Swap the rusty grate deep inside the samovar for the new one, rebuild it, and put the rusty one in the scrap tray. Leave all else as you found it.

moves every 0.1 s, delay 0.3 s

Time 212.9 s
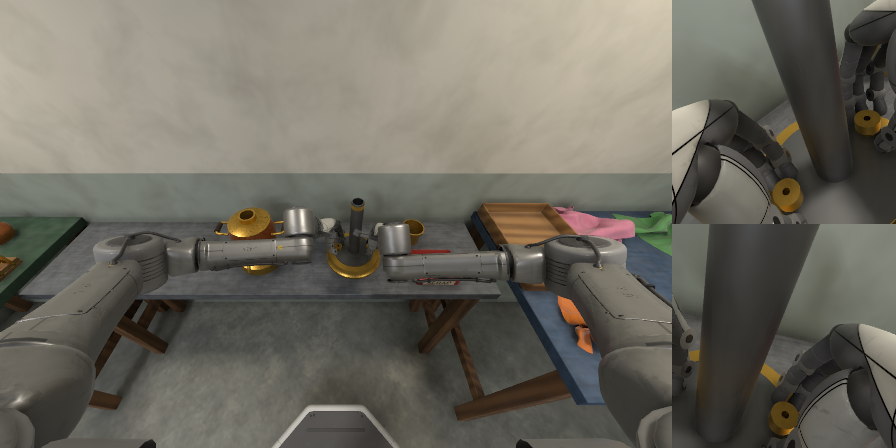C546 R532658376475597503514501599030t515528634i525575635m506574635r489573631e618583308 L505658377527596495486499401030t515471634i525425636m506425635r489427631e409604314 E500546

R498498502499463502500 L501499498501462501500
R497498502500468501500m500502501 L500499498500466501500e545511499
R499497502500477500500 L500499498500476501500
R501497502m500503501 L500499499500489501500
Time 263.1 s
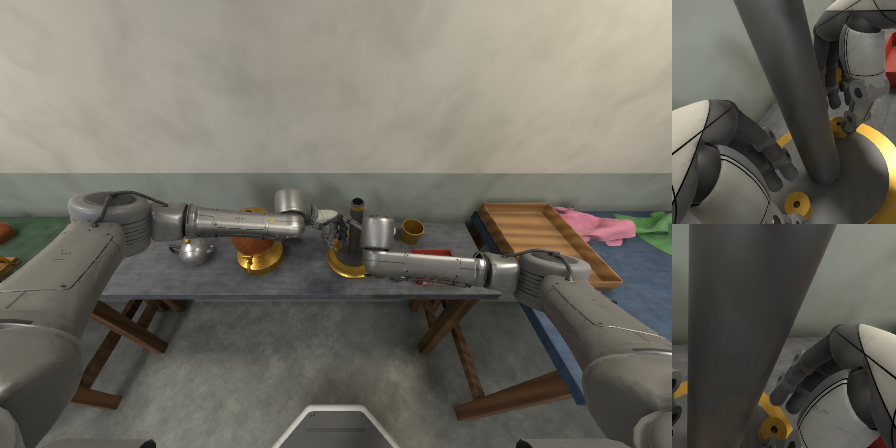C546 R532647376479597516559500581037t514525633i525577635m506579636r488577631e609594309 L503647377522596484442500419037t514475634i525423635m506422635r489425631e399576323 E500546

R508443498499487500500t498490500i500509500m500509500r500510500 L467452495500487500500t498511500i500489500m500489500r500488500
R506443498499487500500 L465454495500488500500
R499444498500488500500 L459461496499489500500m500497500
R488447498500489500500 L454469496499491500500
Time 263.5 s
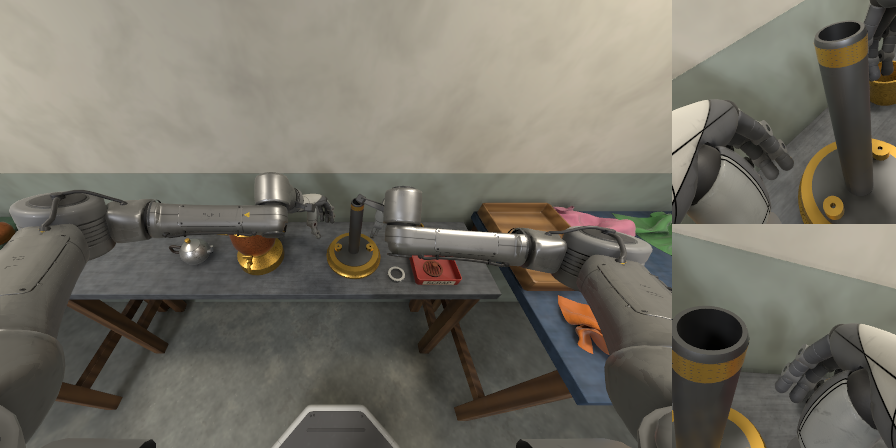C546 R535628376476596512544500590063t512512634i525591636m506591635r488591631e617583309 L493630377525596490460501408059t513486634i525411636m506410635r489411631e390570320 E500546

R471459498500491500500e485476518 L448479497499494501500e469473474
R456472498500494500500e470486526 L444487498499496501500e470475470
R447486498500497500500e459496529 L443494498e470480469
R445495499e453504528 L443499498500499500500e473484467
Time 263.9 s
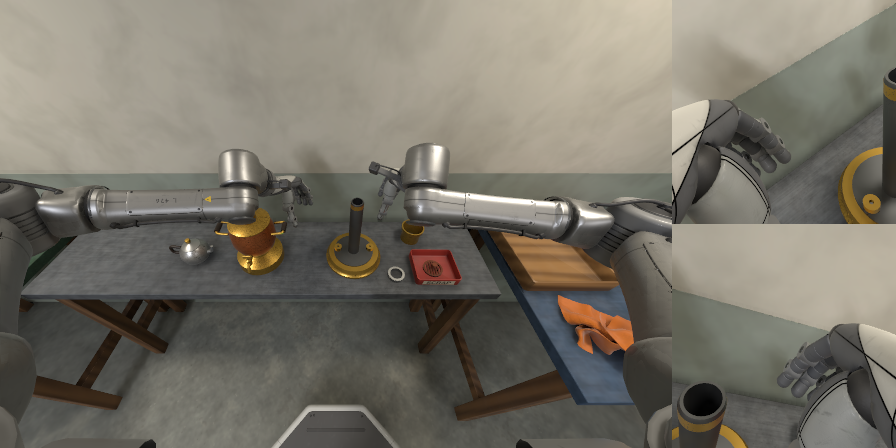C546 R534605375475596507527500596075t511505634i525596636m506596636r488597631e621569311 L476614376527596494475501403074t511494634i525404636m506403636r489403631e377559312 E500546

R445500499500499500500e449505526 L444502499501498501500e476486469
R445503498e450505522 L444503500502496502500
R445506499501498499500e449504519 L445504500503494503500
R446510500502497498500e450506515 L446507501503492504500
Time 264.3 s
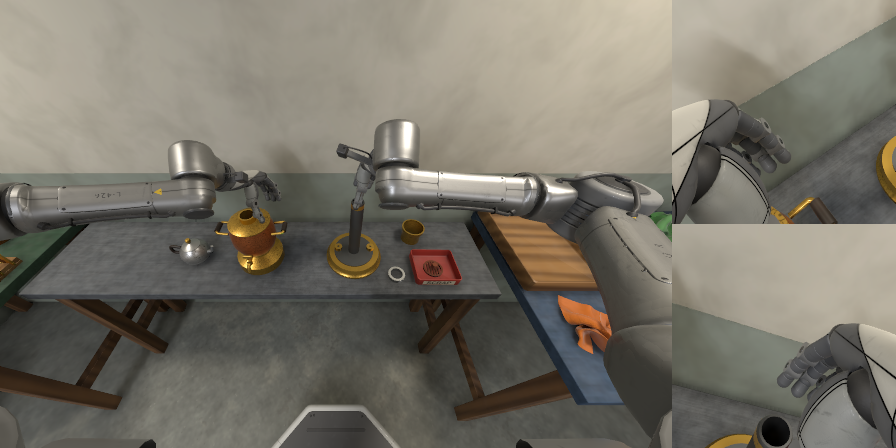C546 R515598375474597506522500598075t511505634i525596636m506596636r488597631e607565322 L454611376527596495479500402074t511494634i525404636m506403636r489403631e365551298 E500546

R447515500502495498500e450506512 L449510502504490505500
R448519501503494498500e452508508 L455512503505489505500
R450522502503493497500e453509505 L471514501504491504500
R451523502504492496500e453507503 L486514500
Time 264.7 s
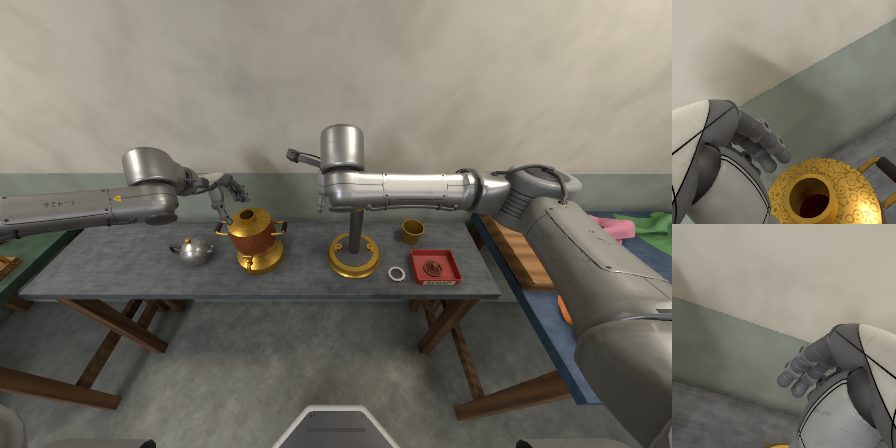C546 R492601376476597505519499598075t511505634i525596636m506596636r488597631e586567331 L431613377524597500487503401074t511494634i525404636m506403636r489403631e357547286 E500546

R455524502503492496500e457508500 L496510499
R460523502503493497500e461508498 L500503499500500501500
R474520501e474509497 L501499499
R488517500502498500500
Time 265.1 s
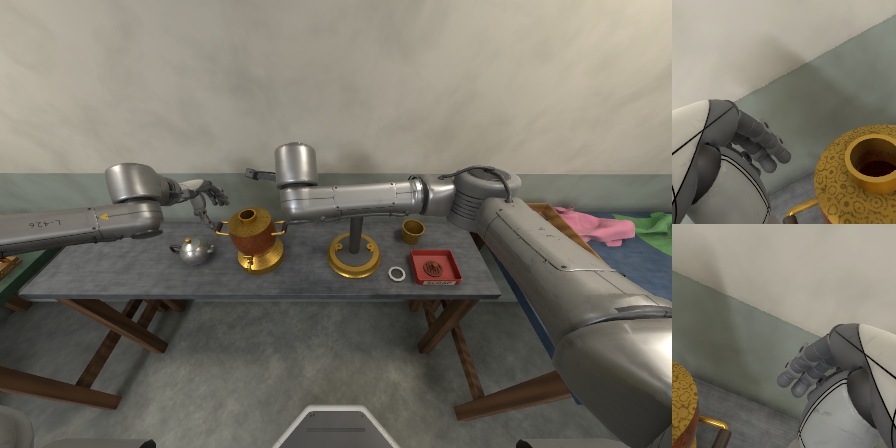C546 R468611377482598507508495600075t511505634i525596636m506596636r488597631e562570334 L417619379518598507498508400074t511494634i525404636m506403636r489403631e355549280 E500546

R498511500
hold
hold
hold
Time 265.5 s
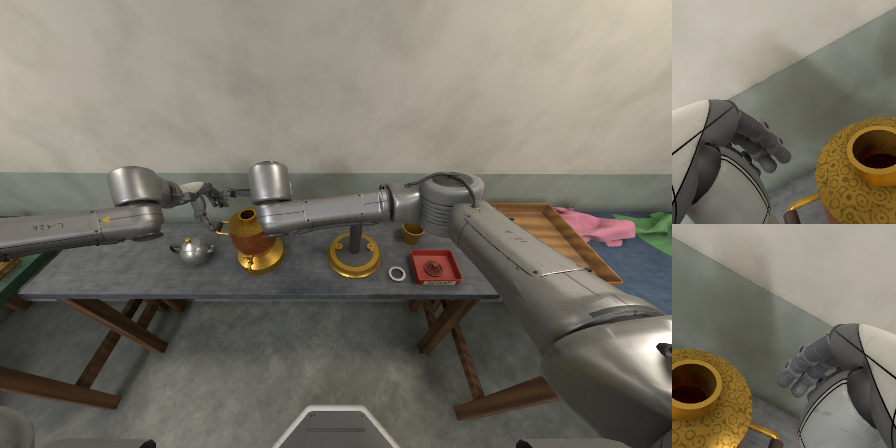C546 R459619378484598508502493600075t511505634i525596636m506596636r488597631e555573333 L417620379518598507498508400074t511494634i525404636m506403636r489403631e355549281 E500546

hold
hold
R502499499 L502498499
R504499499 L503498498
hold
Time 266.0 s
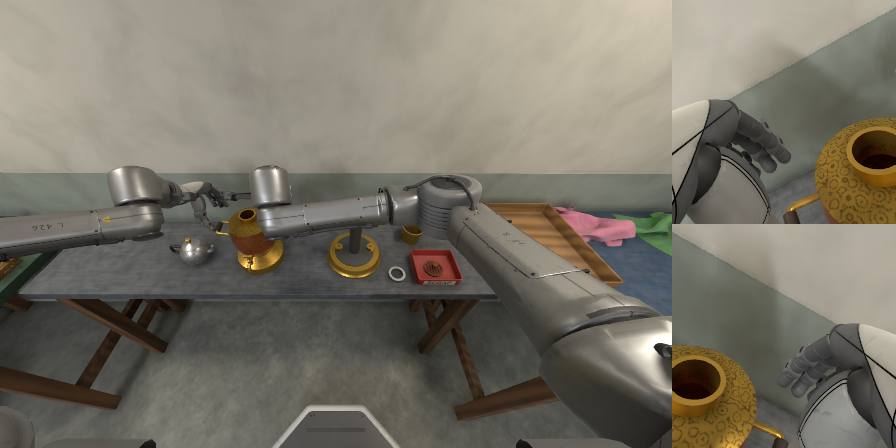C546 R459619378484598508502492600075t511505634i525596636m506596636r488597631e555573333 L417620379518598507498508400074t511494634i525404636m506403636r489403631e355549281 E500546

L502499499
hold
hold
R501507499500499500500 L501506498500499500500
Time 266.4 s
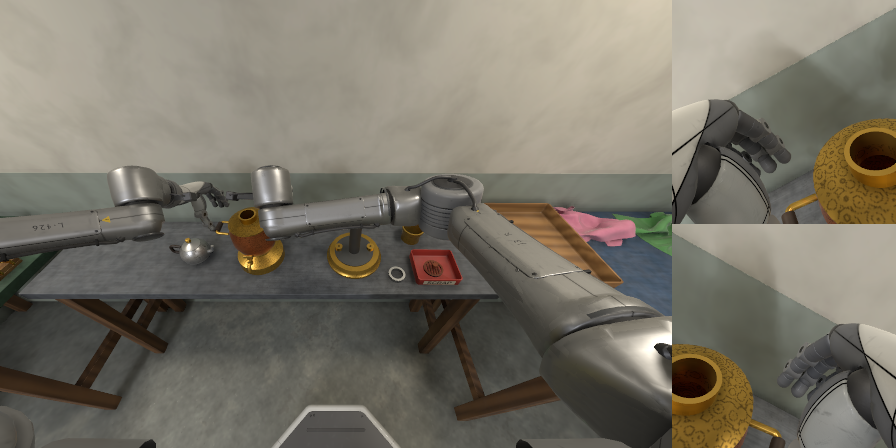C546 R459619378484598508502492600075t511505634i525596636m506596636r488597631e556573333 L417620379518598507498508400074t511494634i525404636m506403636r489403631e355550281 E500546

R501515499 L502515498
R501525499 L502524498
R500528499e498515495 L502528499500499501500
R501526499e498513495 L501526499
R501520499e498511496 L501520499
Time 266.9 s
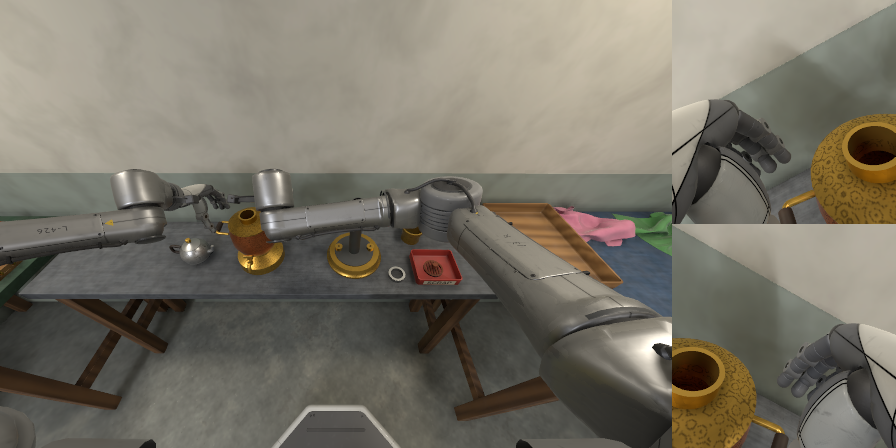C546 R459624379484598508501492600075t511505634i525596636m506596636r488597631e556577332 L417624379518598507499508400074t511494634i525404636m506403636r489403631e355554281 E500546

R501511498 L500510498501500500500
hold
L501499499
hold
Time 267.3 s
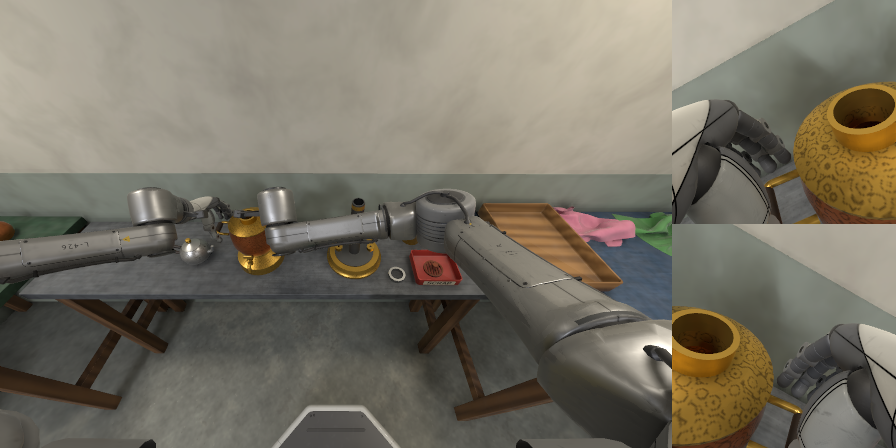C546 R459633378484598508501492600075t511505634i525596636m506596636r488597631e555581330 L417633379517598507499508400074t511494634i525404636m506403636r489403631e356559282 E500546

Rt500501500m500498500r500498500 Li500501500m500502500r500502500
Rt501504500i500497500m500495500r500495500 Lt501496500i500504500m500505500r500506500
hold
Rt501504500i500497500m500495500r500495500 Li500504500m500505500r500505500
Rt501504500i500496500m500495500r500495500 Lt501497500i500504500m500505500r500505500
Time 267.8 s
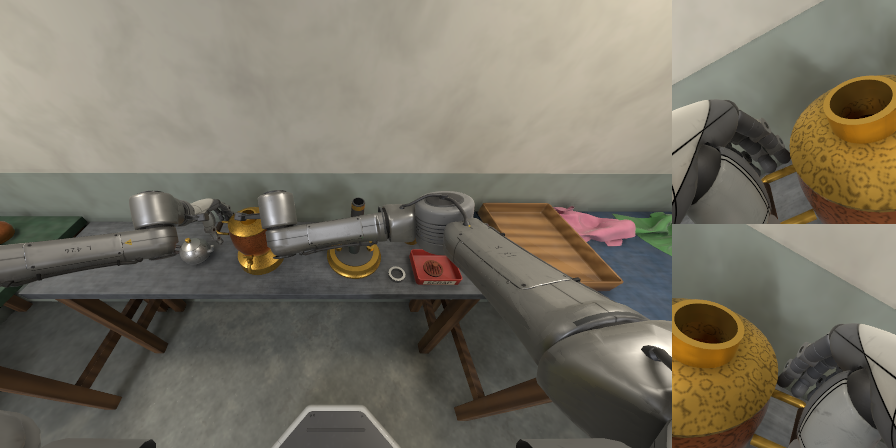C546 R459634378484598508501492600074t511506634i525596636m506595636r488596631e555581330 L417634379517598508499508400074t511494634i525404636m506404636r489404631e356560282 E500546

Rm500495500r500495500 Lt501497500i500504500m500505500r500505500
Rt501504500i500496500m500495500r500495500 Lt501497500i500504500m500505500r500505500
Rt501504500i500496500m500495500r500495500 Lt501496500i500505500m500505500r500505500
Rt501504500i500496500m500494500r500495500 Lt501496500i500505500m500506500r500505500
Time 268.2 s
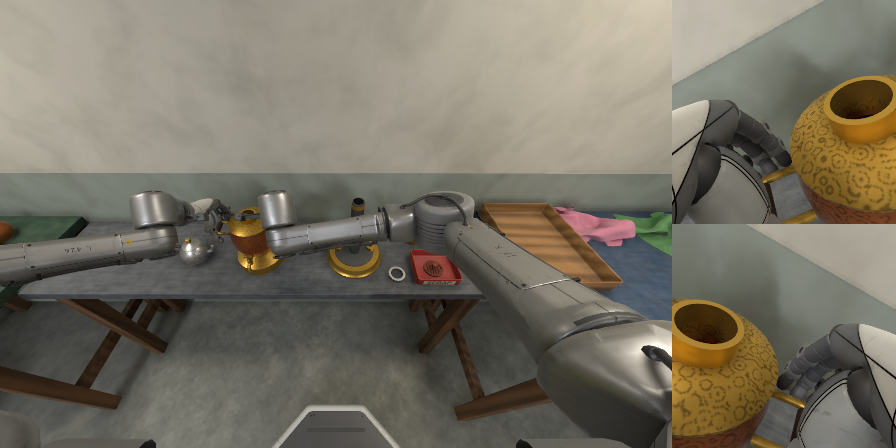C546 R459634378484598508501492600064t512511634i525592636m506589636r488589631e555581330 L417634379517598508499508400063t512490634i525410636m506411636r489411631e356560282 E500546

Rt501504500i500495500m500494500r500495500 Lt501496500i500505500m500506500r500505500
Rt501504500i500495500m500494500r500495500 Lt501496500i500501500m500506500r500505500
Rt501504500i500495500m500494500r500495500 Lt501496500m500501500r500505500
Rt501504500i500494499m500499499r500495500 Lt501496500r500505500
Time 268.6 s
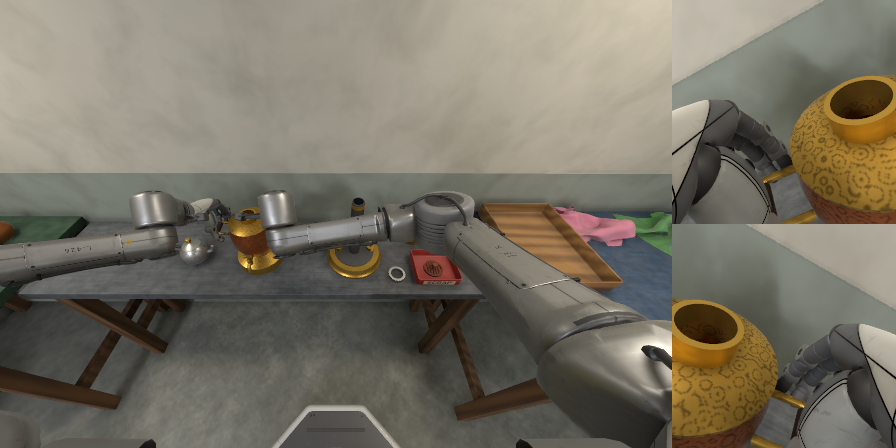C546 R459634378484598508501492600053t513515634i525587636m506582636r489583631e555581330 L417634379517598508499508400053t513485634i525415636m506417636r489418631e356560282 E500546

Rt500502500i500498499m500498499r500496500 L501498498t501496500r500504500
Rt500510499i499494499m500497499r500497500 Lt501495500r500505500
Rt501517497i499490499m500494499 Lt500494499i499505499m500504499r500499500
Rt501520496i499488498m500493498 Lt501487498i499510499m500506498
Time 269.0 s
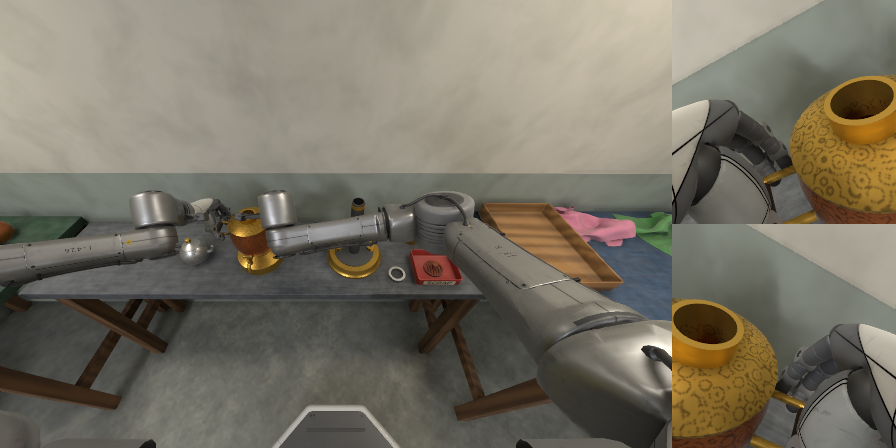C546 R459634378484598508501492600047t513518634i525583636m506579636r489577631e555581330 L417634379517598508499508400048t513481634i525415636m506419636r489424631e356560282 E500546

Rt501520496i499487498m500492498r500499500 Lt501481496i499513498m500508498
R501496499t501519496i499486498r500498500 L501497499t501482496
R501490499t501519496 L501491499t501481496i499513498m500508498r500502500
R501482499t501519496 L501482499t501481496
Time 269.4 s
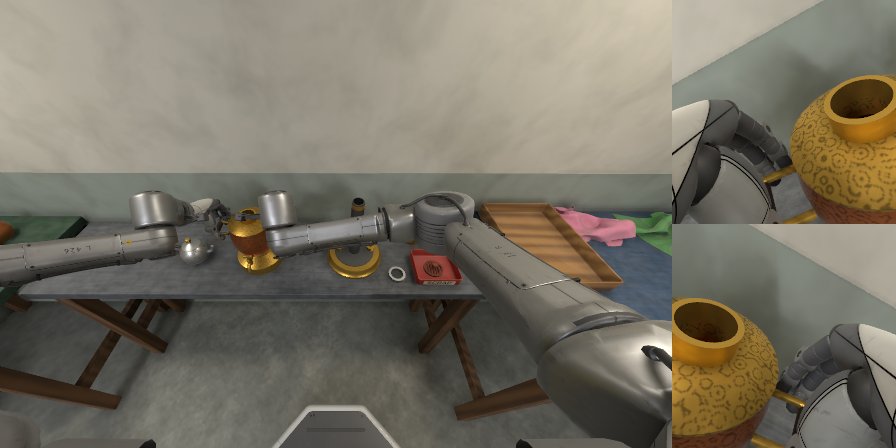C546 R459635378484598508501492600042t514521634i525582635m506577635r489575631e555581330 L417634378517598508499508400044t514479634i525416635m506420635r489424631e356560282 E500546

R502470499t501519496 L502469499t501481496
R503458498t501519496e501477507 L504456498t501481496
R508448498t500519496e506472508 L508447498t501481496
R514444498t500519496e511470508 L514444498t500481496
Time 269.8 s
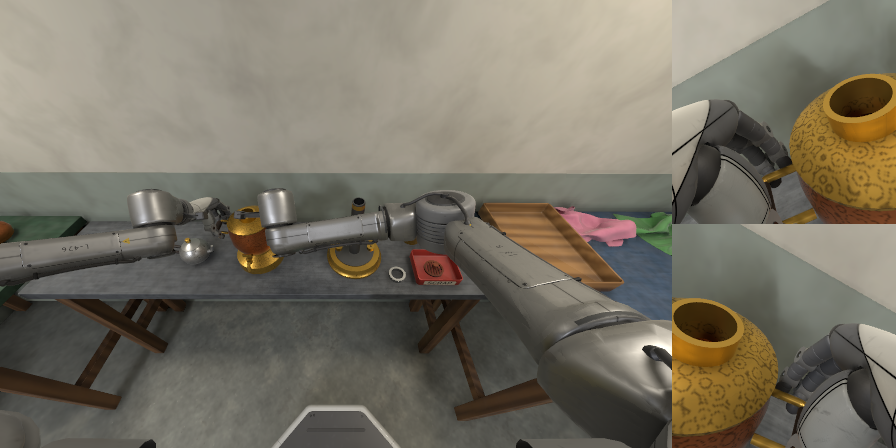C546 R459631378484598508501492600042t514521634i525582636m506576635r489573631e556579330 L417631378517598508500508400043t514478634i525416635m506421635r489425631e356557281 E500546

R521445499t500519496e518471507 L522446499t500481496
R527448499t500519496e522471506 L528448499t500481496
R532451499t500519496e526473504 L532451499t500481496
R534451499t500519496e527474502 L534451499t500481496
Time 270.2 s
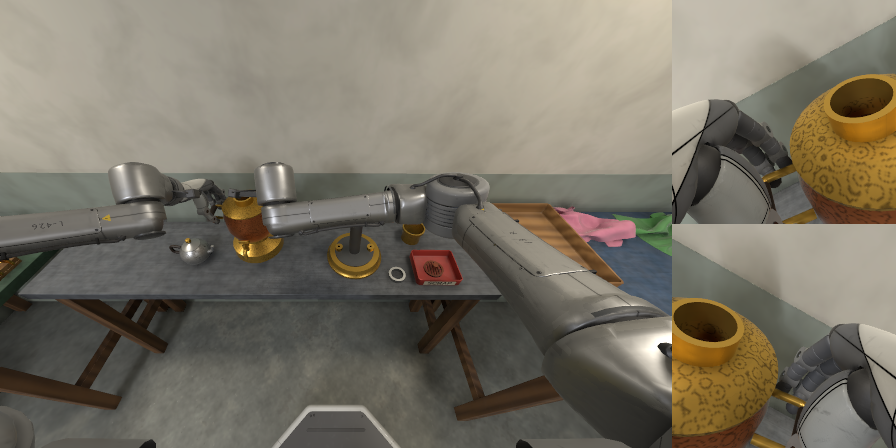C546 R463612378483598508501492600042t514521634i525582636m506576635r489573631e561568334 L421612378517598508500509400043t514478634i525417635m506422635r489425631e356546281 E500546

R534452499t500519496e529473500 L535451499500501500500t500481496
R534452499500500500500t500519496e527473499 L535452499t500481496
R535453499t500519496e528476497 L535453499t500481496
R537454499t500519496e529475496 L537454499t500481496
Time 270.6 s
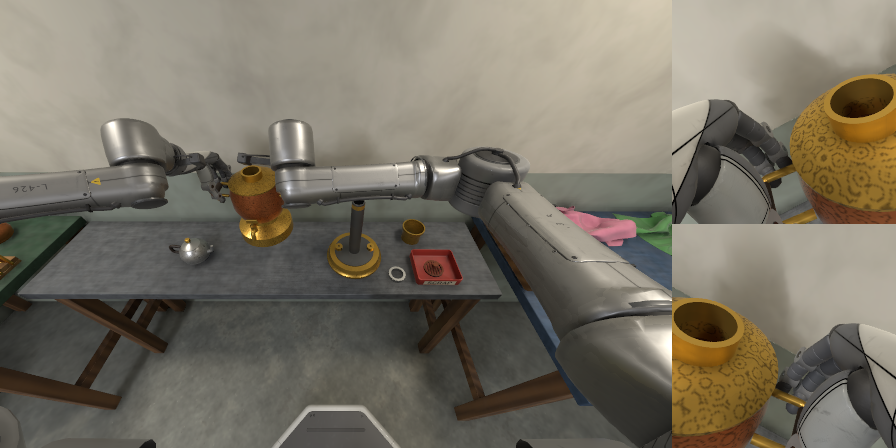C546 R475593378483598508501492600042t514521634i525582636m506576635r489573631e573557334 L433593378517598508499508400043t514478634i525417635m506422635r489425631e359539287 E500546

R541458499t500519496e533478493 L541459499t500481496
R546464498t500519496e538483490 L546465498t500481496i500513498
R550472499t499519496e541489487 L551472499t499481496
R554480499t499519496e545492483 L554480499t499481496m500506499
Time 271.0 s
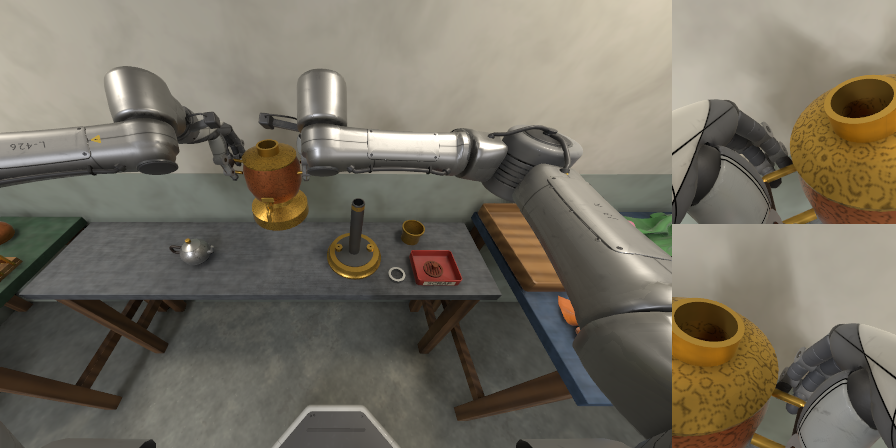C546 R489576378483598508501492600042t514521634i525582636m506576635r489573631e586548332 L447575378517598508499508400043t514478634i525417635m506422635r489425631e366533297 E500546

R556490499t499519496e545498480 L556490499t499481496
R556495499t499519496e545500477 L556495499t499481496
R556497499t499519496e544501474 L556497498t499481496m500506498
R555500498t499519496e544502471 L555500498t499481496e545502532
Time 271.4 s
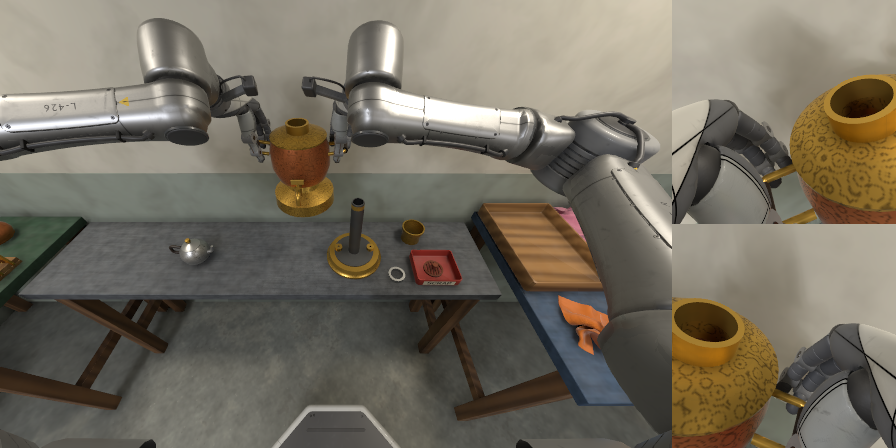C546 R509567378483598508501492600042t514521634i525582636m506576635r489573631e604545325 L467566378517598508499508400043t514478634i525417635m506422636r489425631e379530311 E500546

R549504498t499519496e538505472 L549505498t499481496e541503527
R540511498t499519496e530508476 L540510498t499481496e535508522
R524516498t499519496e518511485 L524515498t499481496e521512514
R509515499t499519496e508510493 L509515498t499481496e510512507
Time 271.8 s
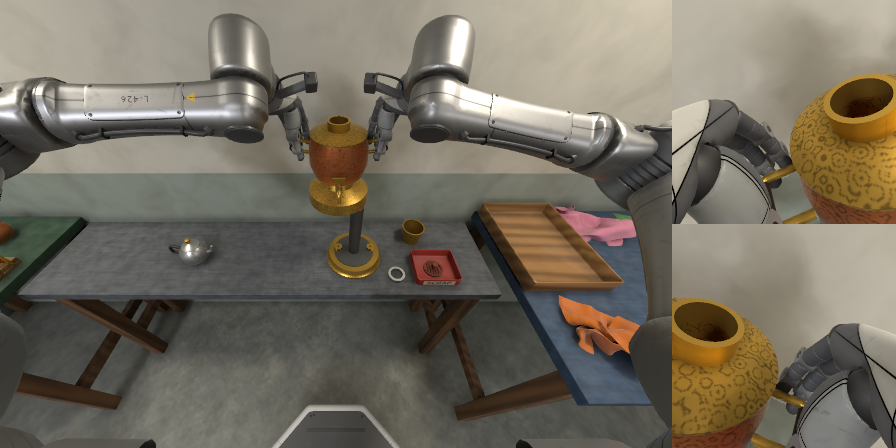C546 R531567377483598508502492600042t514521634i524582636m506576635r489573631e621545313 L489567378517598508499508400042t514478634i525417635m506422636r489425631e396530324 E500546

R499509498t499519496e501507499 L499509498t499481496e502507502
R497502498t498519496e499502502 Lt499481496
Rt498519496 Lt499481496
Rt498519496 Lt499481496
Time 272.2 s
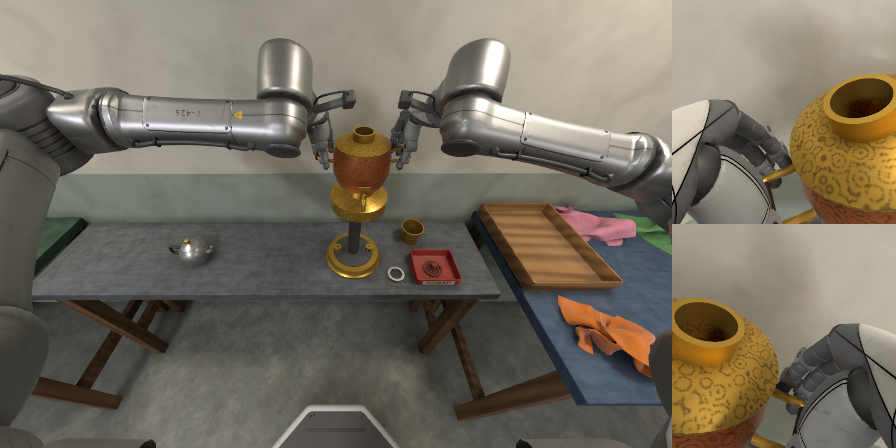C546 R540574377483598508501492600042t514521634i524582636m506576635r489573631e626549308 L498574377517598508499508400042t514478634i525417635m506422636r489425631e401534327 E500546

R500498498t498519496 L500497498t499481496
R499502498t498519496 L499502498t499481496
R498508497t498519496i500487497 L498508497t499481496
R498512497t498519496 L498513497t499481496
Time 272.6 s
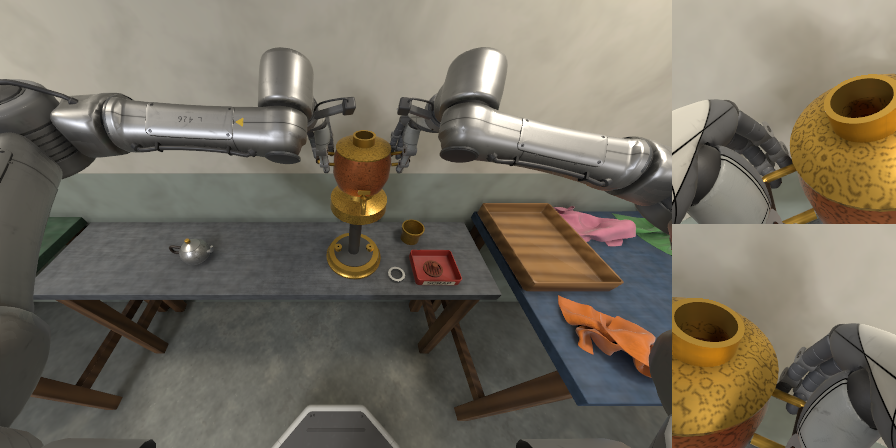C546 R540575377483598508502492600042t514521634i524582636m506576635r489573631e626549308 L498574377517598508499508400042t514478634i525417635m506422636r489425631e401534327 E500546

R498515497499500500500t498519496 L498514497500501500500t499481496
R499516498t498519496i499487498 L499516498t499481496
R499518498t498519496 L499518498t498481496
R499524498t498519496 L500524498t498481496
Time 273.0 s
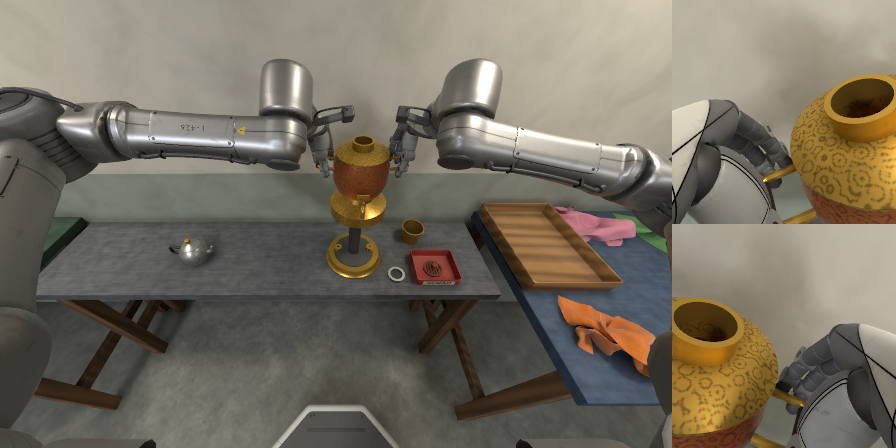C546 R540579377483598508502492600042t514521634i525582635m506576635r489573631e627553308 L498579377517598508499508400042t514478634i525417635m506422636r489425631e401538327 E500546

R499531498t498519496 L500531498t498481496e500522502
R499538498t498519496 L500538498t498481496e501525502
R499542498t498519496e499528496 L499542498500500500500t498481496e502528501
R499543497t497519496e498529496 L499543497t498481496e502530499
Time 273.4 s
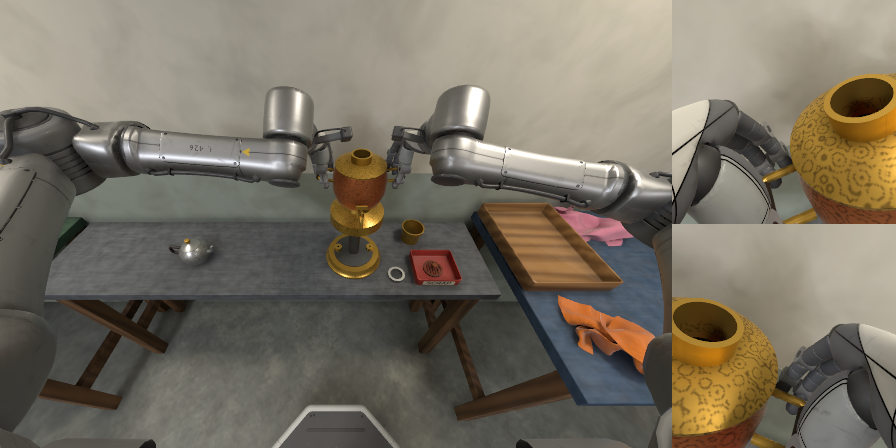C546 R539590377483598507502493600042t514521634i525582636m506576635r489573631e627560307 L498589377517598508498508400042t514478634i525417635m506422636r489425631e400546328 E500546

R500538498t497519496e498524495 L500538498t498481496e502527499
R499530497t497519496e498520496 L499530498t498481496e502522499
R499519498t497519496e497514498 L499519498t498481496e502515499
R499507498t497519496e498506500 L499506498t498481496e501507500
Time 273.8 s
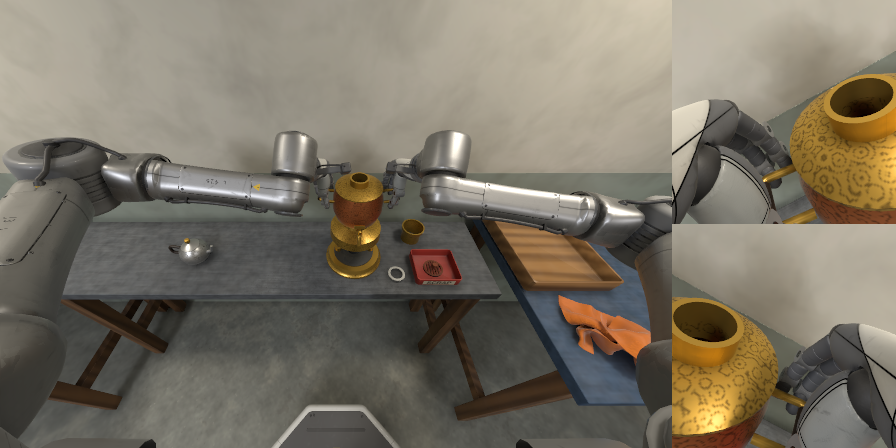C546 R540607376483598507502493600042t514521634i525582636m506576635r489573631e627571304 L498607377517598507499508400042t514478634i525417635m506422636r489425631e401557328 E500546

Rt497519496e499502501 Lt498481496e501502500
Rt497519496 L500496498t498481496
Rt497519496 Lt498481496
Rt497519496 Lt498481496
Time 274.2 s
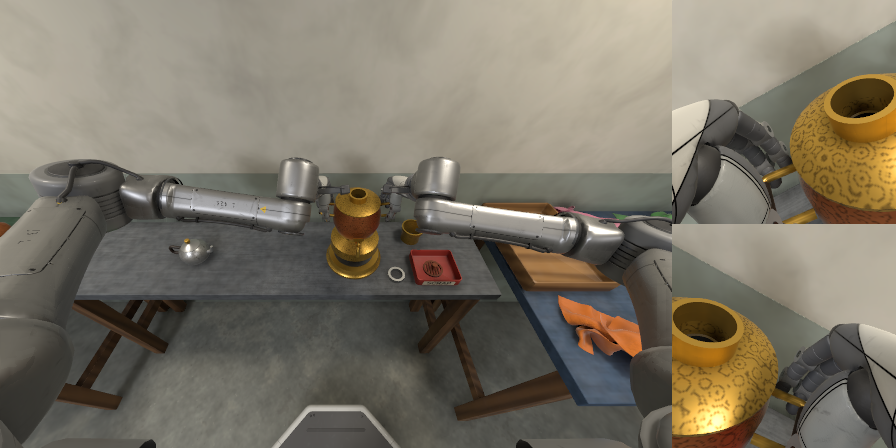C546 R539616376483598507502493600042t514521634i525582636m506576635r489573631e626575304 L497615377517598507499508400042t514478634i525417635m506422636r489425631e401561327 E500546

R499499499t497519496 L499499498t498481496
R499501499t497519496 L499502498t498481496
R499504499t497519496 L499504498t498481496
R499504498t497519496 L499505498t498481496
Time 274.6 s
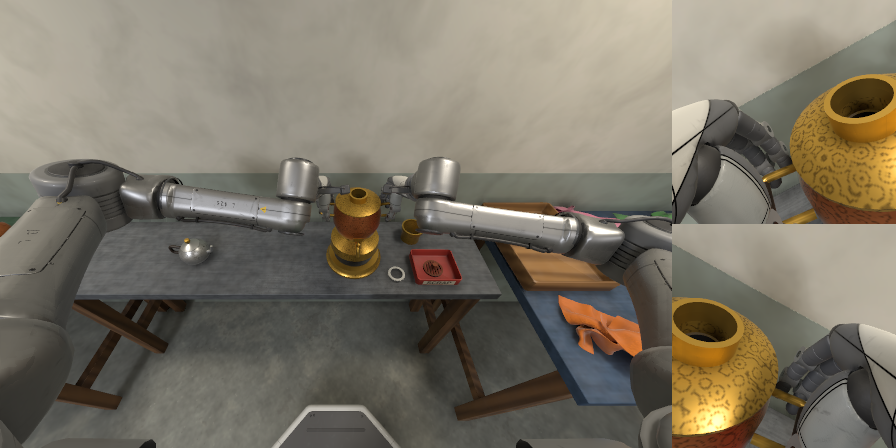C546 R539615376483598507502493600042t514521634i525582636m506576635r489573631e626574304 L498615377517598507499508400042t514478634i525417635m506422636r489425631e401561327 E500546

R499505498t497519496 L499506498t498481496
R499506498t497519496 L499506498t498481496
R499507499t497519496 L499507499t498481496
R500508499t497519496e497504500 L500508499t498481496e502506500
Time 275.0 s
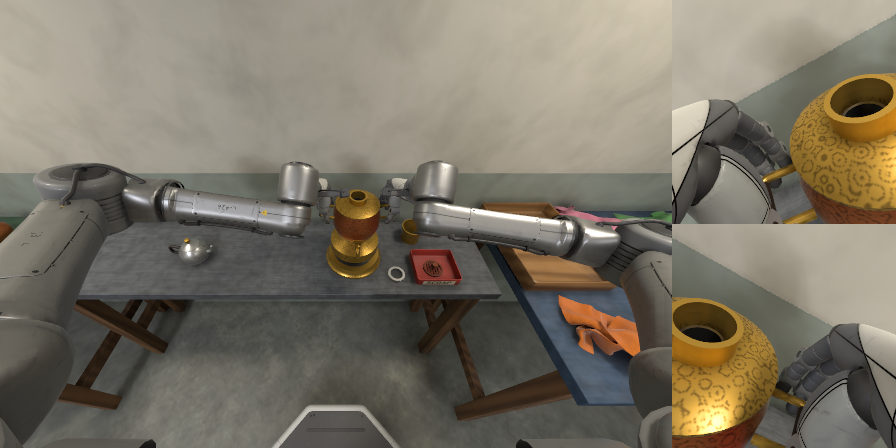C546 R539618377483598507502493600042t514521634i525582636m506576635r489573631e626577303 L497618377517598507499508400042t514478634i525417635m506422636r489425631e401564327 E500546

R500509498t496519496e498505500 L500509498t497481496e502505499
R500510498t496519496e498506500 L500509498t497481496e502507499
R499509498t496519496e497506500 L499509498t497481496e501507499
R499505498t496519496e497504501 L499506498t497481496e502505500
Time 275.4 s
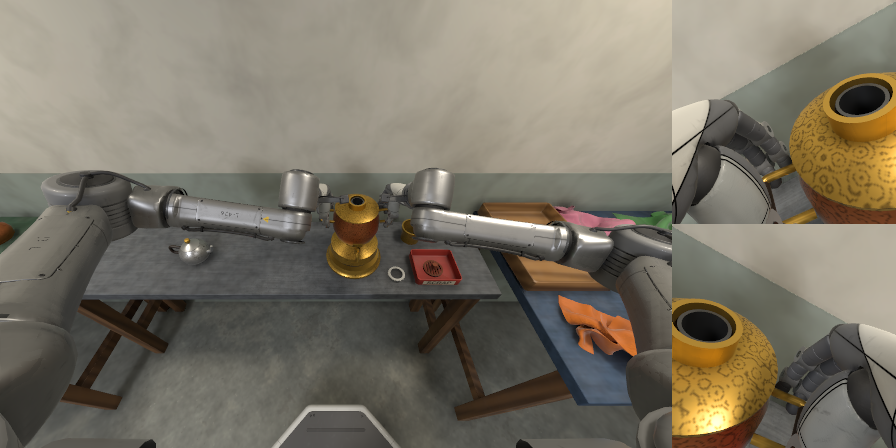C546 R539623377483598507502493600042t514521634i525582636m506576635r489573631e625579302 L497623377517598507499508400042t514478634i525417635m506422636r489425631e401567327 E500546

R499501498t496519496e498502501 L499501498t497481496e501502500
Rt496519496e498501502 Lt497481496e501501500
Rt496519496m501495499 Lt497481496
Rt496519496 Lt497481496
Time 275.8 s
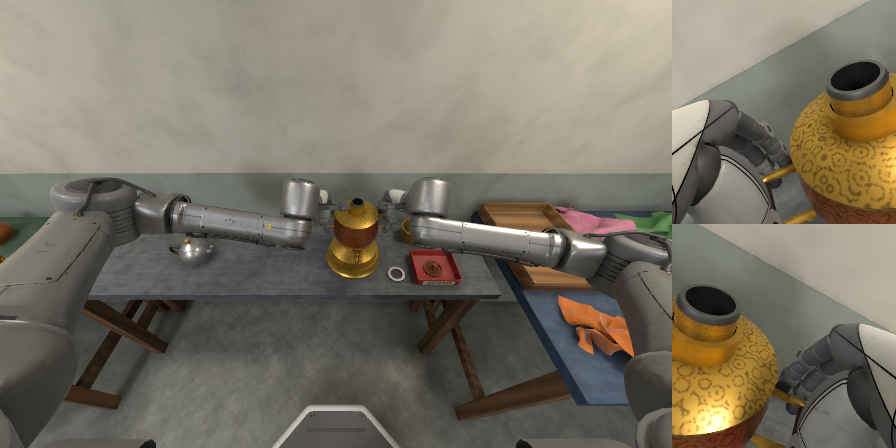C546 R539627377483598507502493600041t514521634i525582636m506576635r489573631e625581302 L497627377517598507499508400042t514478634i525417635m506422635r489425631e402569326 E500546

R499499499t497514497i499490498m500496499 L500500499t498486497i499510499m500504499
R499499499500499499500t499505499i500497499m499498499 L500500499500500500500t499495500i500503500m500501500
Rt500499500i500501500m499500500 Lt500501500i500499500m500499500
Rm500501500r500501500 Lr500499500
Rt500499500i500501500m500501500r500502500 Lt500501500i500499500m500499500r500498500
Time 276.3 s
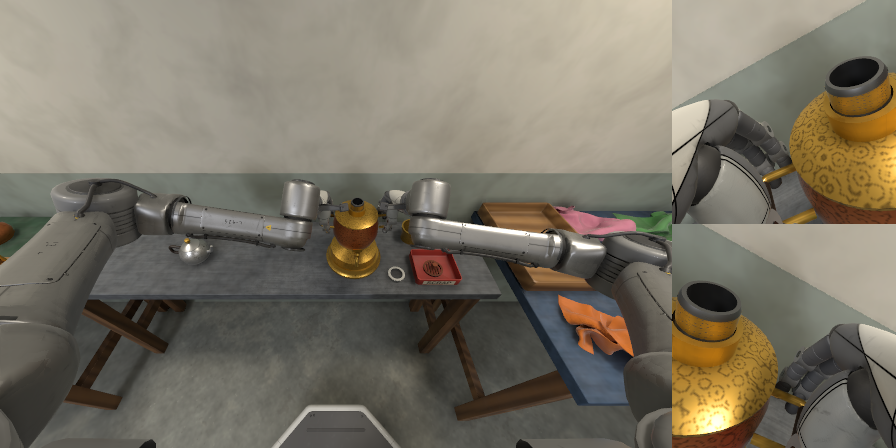C546 R539627377483598507502493600041t514521634i525582635m507575636r489573631e625582302 L497627377517598508499508400042t514478634i525417635m506422635r489425631e402570327 E500546

Rm500501500 Li500499500m500499500
Rt500498500i500503500m500503499r500504500 Lt500503500i500497500m500496500r500496500
R500499499t499494500i500506500m500510499r500509500 Lt499506500i500493500m500491500r500491500
R500498499t498490500i500509500m500515499r500515500 L499497499t498509500i500491500m500489500r500485500
R500492499t498489500i500510500m500514500r500516500 L499490499t498511500i500490500m500488500r500484500
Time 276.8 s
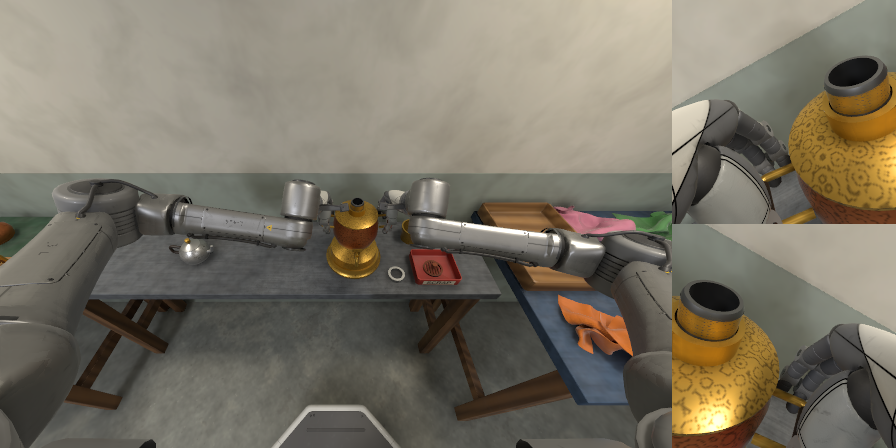C546 R539627377484598507501493600046t513519634i525584635m506577636r489575631e625581303 L498627377517598507499508400046t514480634i525414636m506420636r489423631e402569327 E500546

R500484498m500509500r500513500 L498481499t498509500i500492500m500491500r500488500
R501472497i500503500 L491473499i499496500e492479500
R503466493t500499500 L480471499i499500500
R512470481500497498500i500499500 L463483499499500501500i500502500
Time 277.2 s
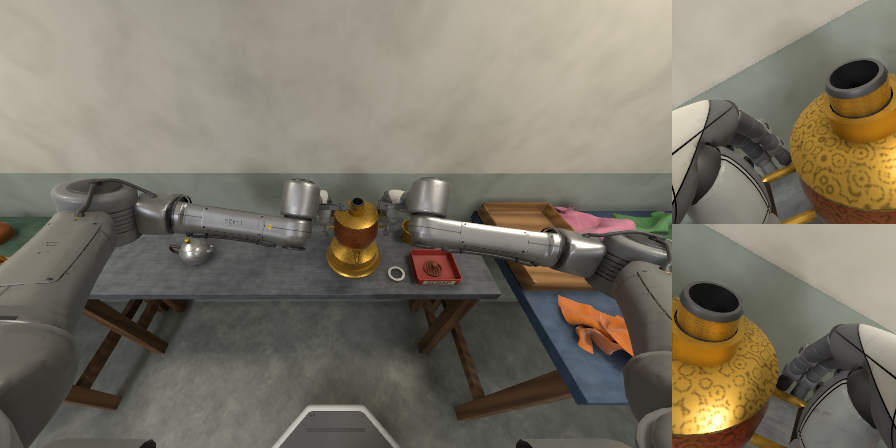C546 R539626377484598507501493600069t512508634i525595636m506593635r489591632e625580303 L497625377517598507499508400069t512490634i525404636m506407636r489407631e401567327 E500546

R521481469500494496500e527476480 L449499498499501502500
R527496461500492496500 L442509499499501503500
R528509459499491496500 L442511499499500503500e462492472
R527522461499490495500 L442512499498500503500e465492471
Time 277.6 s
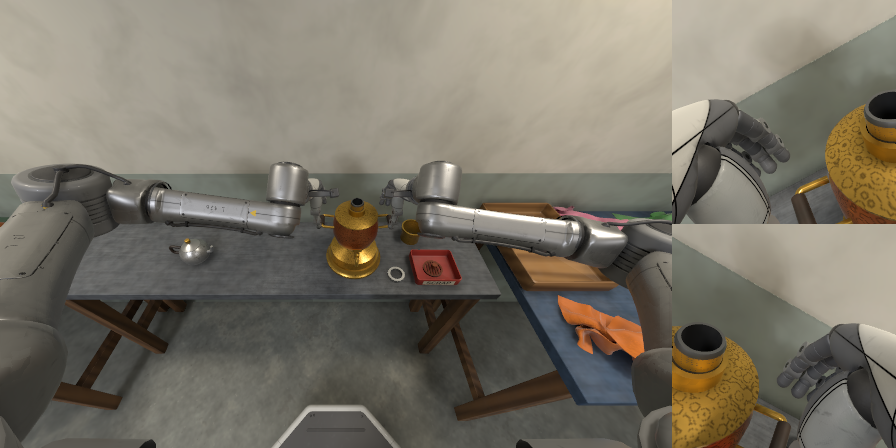C546 R541615374484599507500493600073t511506634i525596635m506595635r489596631e628574302 L490617378517598507499507400075t511494634i525402636m506404636r489403631e394561324 E500546

R523531467499490495500 L443511499e467490470
R515542477499491495500 L443511500499500502500
R506549487499492495500 L442511500499500503500
R497551499499493496500 L442511500499501503500
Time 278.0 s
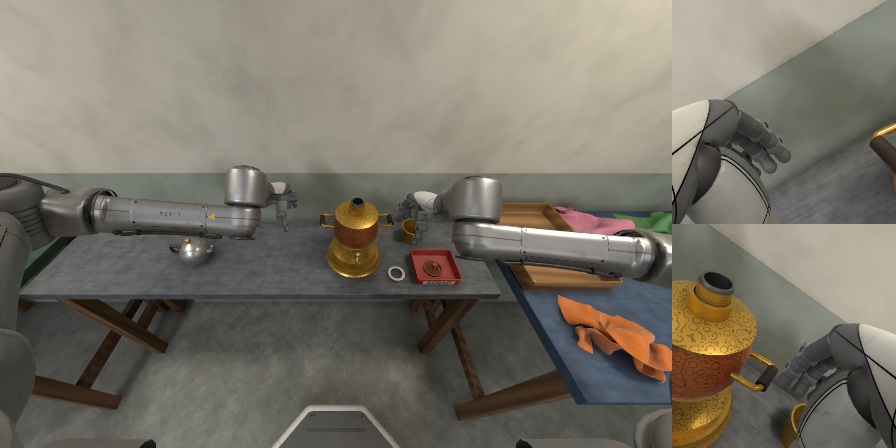C546 R554619357491599505485493599073t511506634i525595635m506595635r489596631e642569285 L463622378512599505497505400075t511494634i525403636m506404636r489403631e374557310 E500546

R492551506499494497500 L442511500499500503500
R490548508500495497500e484530508 L442511499499500503500e482489474
R491542508501496498500e484525508 L443511499499500503500e485488476
R493532506501497498500e487519506 L443510499499500503500e487489478
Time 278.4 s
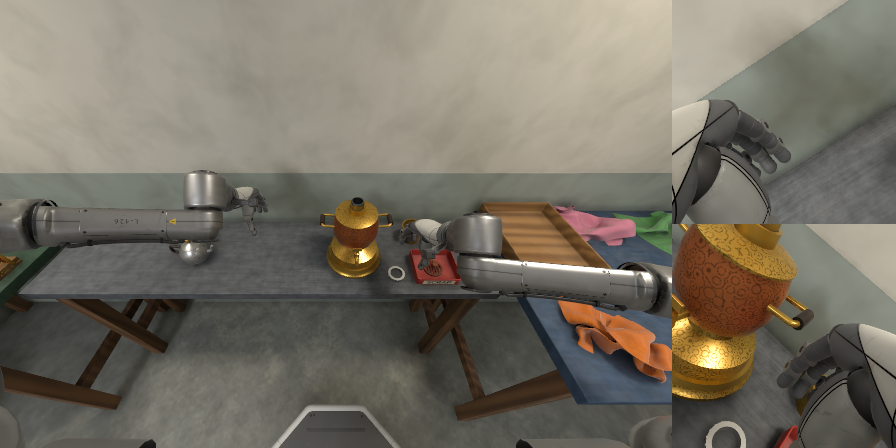C546 R556639353496600503474496596073t511506634i525595635m506595635r489596631e641580283 L439626379509600504496504400075t511494634i525403636m506404636r489403631e364554297 E500546

R495522503500498499500e491514504 L442511499499500502500
R498509502e495508502 L442511499499500502500
R500502500500499500500 L443510499499501503500
L446510499499501503500
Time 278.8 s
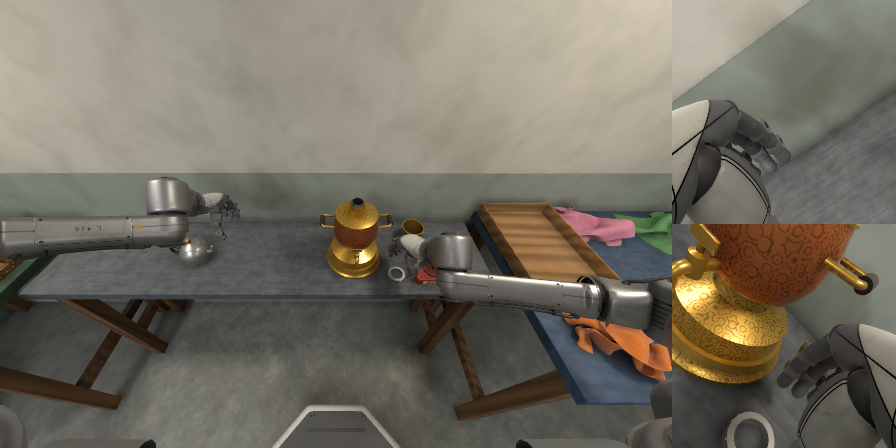C546 R553656356500600503468497595073t511506634i525595635m506595635r489596631e636589285 L416632379505600502496502400075t511494634i525403636m506404636r489403631e357549287 E500546

L450509500
L462507500500499502500
L474504499500499502500
L488501499
